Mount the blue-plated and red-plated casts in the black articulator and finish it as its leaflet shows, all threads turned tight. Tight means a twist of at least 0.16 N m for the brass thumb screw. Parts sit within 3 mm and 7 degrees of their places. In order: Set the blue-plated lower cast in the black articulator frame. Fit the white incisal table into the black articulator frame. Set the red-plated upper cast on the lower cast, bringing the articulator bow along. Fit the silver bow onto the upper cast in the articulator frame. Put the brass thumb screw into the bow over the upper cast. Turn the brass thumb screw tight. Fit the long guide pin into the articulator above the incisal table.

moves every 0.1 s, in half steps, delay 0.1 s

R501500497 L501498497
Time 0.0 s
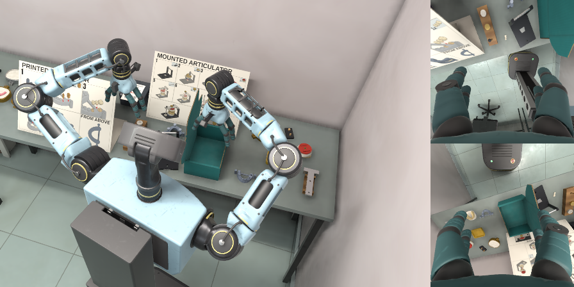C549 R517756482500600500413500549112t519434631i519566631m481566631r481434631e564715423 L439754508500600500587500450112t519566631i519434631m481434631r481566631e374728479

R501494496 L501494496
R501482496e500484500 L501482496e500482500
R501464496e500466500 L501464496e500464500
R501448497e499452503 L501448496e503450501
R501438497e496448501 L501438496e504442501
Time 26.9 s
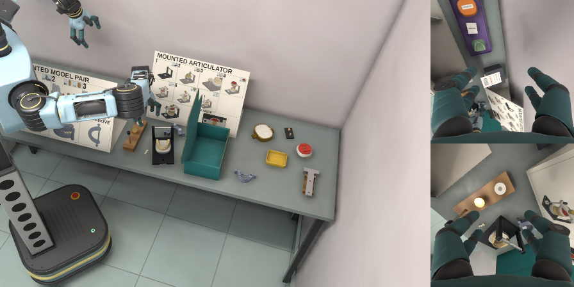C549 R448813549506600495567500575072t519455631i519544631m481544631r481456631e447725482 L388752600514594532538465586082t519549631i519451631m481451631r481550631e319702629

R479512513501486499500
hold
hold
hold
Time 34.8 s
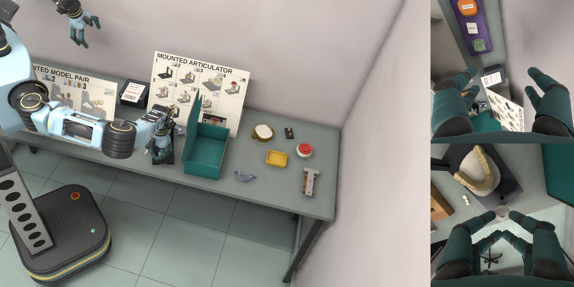C549 R466820505494600495583502444020t519482630i519518630m481507627r481493628e445728445 L388752600514594532538465586082t519549631i519451631m481451631r481550631e319702629

Ri499488496
Ri499488496
Ri499488497
Ri499488497
R500506503i499488496
R501516507i499488496
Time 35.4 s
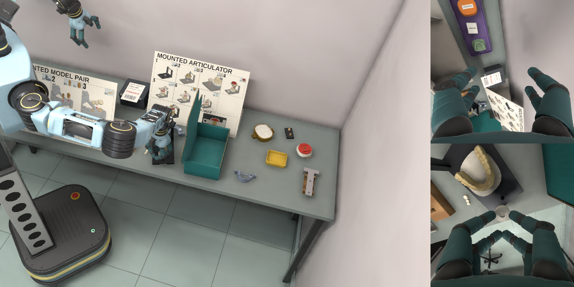C549 R466820505494600495583502444020t519482630i519518631m481507627r481493628e445728445 L388752600514594532538465586082t519549631i519451631m481451631r481550631e319702629

R504530510500500497500i499488496
R504542510i499488496
R503542508i499488496
R500538503i499488496
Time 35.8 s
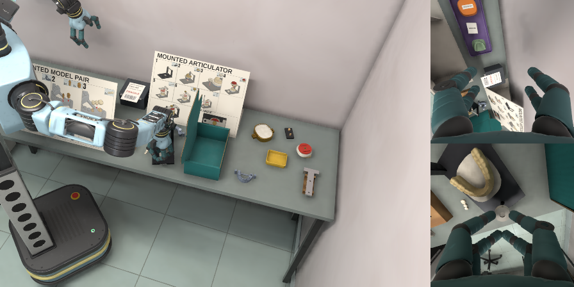C549 R467825506495600494583501444019t519482630i519518631m481507627r481493628e446730448 L388752600514594532538465586082t519549631i519451631m481451631r481550631e319702629

R500530500i499488496
R499522499i499488496
R499514499i498488496
Ri498488496
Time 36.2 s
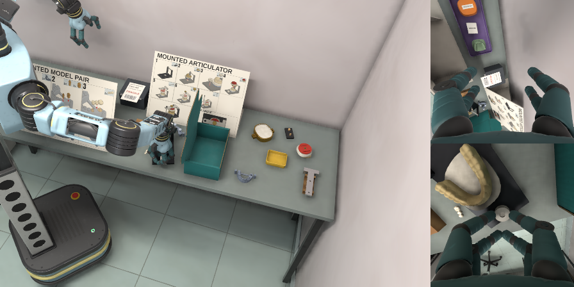C549 R467831507495600494583501444019t519482630i519518631m481507627r481493628e447733451 L388752600514594532538465586082t519549631i519451631m481451631r481550631e319702629

R497502500i498488496
Ri498488496
Ri498488496
Ri498488496
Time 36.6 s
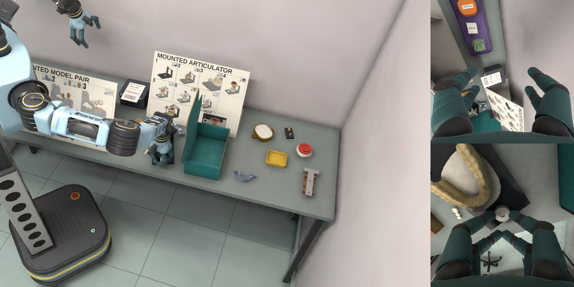C549 R467832507495600495583501444019t519482630i519518631m481507627r481493628e447733451 L388752600514594532538465586082t519549631i519451631m481451631r481550631e319702629

Ri498488496
Rt500506498i499491497m500498499 L497498500
R500498500500502500500t500502499i500497499m500499500r500501500 L489494503
R499498501500504500500t500499500i500501500m500501500r500499500 L482486507500502500500
R497496500t500497500i500503500m500503500r500497500 L473478510499510501500
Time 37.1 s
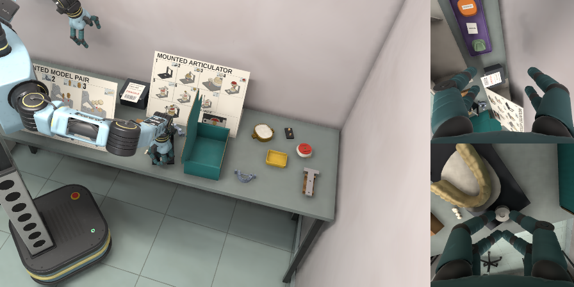C549 R467832507495600495583501444020t519482630i519518631m481507627r481493628e447733451 L388752600514594532538465586082t519549631i519451631m481451631r481550631e318702629

Rt500495500i500505500m500505500r500495500 L466474514496522501500
R499494499t500485500i500514500m500519502r500481502 L462472515494538503500
R499490499500498500500t500489500i500510500m500520503r500481503 L463472514493556504500
R497480500m500518503r500483503 L472476511491574508500
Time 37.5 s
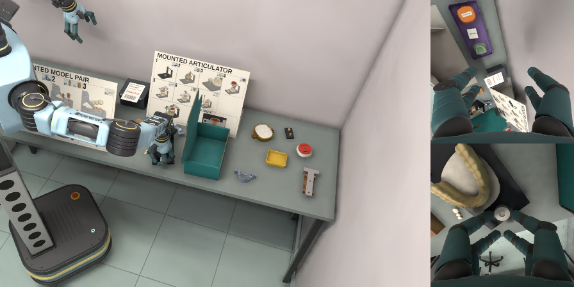C549 R467832507495600495582501443032t519476631i519524631m481512628r481487628e447733451 L383748602517595528549467581082t519549631i519451631m481451631r481550631e310705630

R497468500 L482484507490588513500
R493450501500496500500r500495501 L487490504491598514500
R484438501500492500500m500503500r500497500e497470483 L492492503494602517500
R467426507501484499500 L493492501497604517500
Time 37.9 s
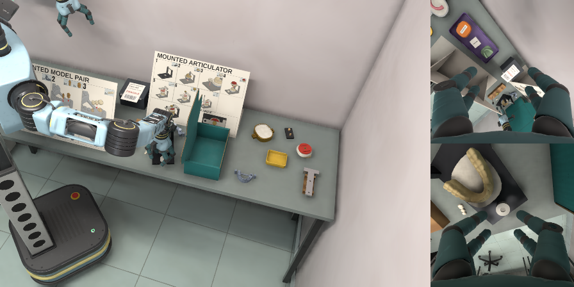C549 R467826507495600495583501444046t519469631i519531631m481529631r481471631e446731449 L379744604521597512584476548082t519549631i519451631m481451631r481550631e301711630

R450422510501478499500 L493492501499604518500
R429420517501470499500 L493492499501604518500e518492501
R414422521501464499500 L492492500503602517500e523488500
R402424524501458499500 L490496501506598514500
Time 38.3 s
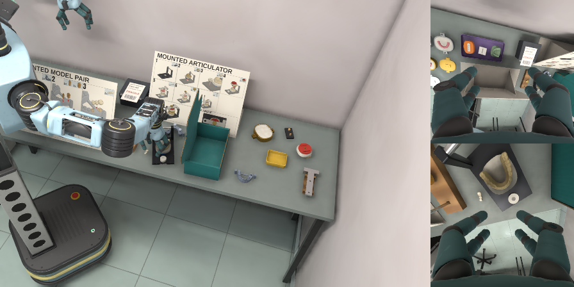C549 R459813509497600495589500455046t519469631i519531631m481531631r481469631e445725444 L378743604513599498598487487082t519549631i519451631m481451631r481550631e302711631

R394424526503454500500e499470504 L486500503507590513500
R390424528503452500500e501468513 L483502503508574511500
R390426528503452500500e504470518 L480504503507558507500
R392430525503452500500e504468530 L480506503506538506500
